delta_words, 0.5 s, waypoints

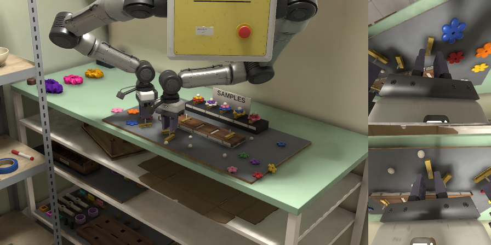R -43 768 1685, 0 100 0, -85 0 52, 22. L -142 768 1800, 0 100 0, -31 0 95, 22. Base. Camera 836, 1 41 91, 100 -1 0

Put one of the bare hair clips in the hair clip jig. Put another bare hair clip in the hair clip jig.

R down 37 L down 38 near 1 B500500500
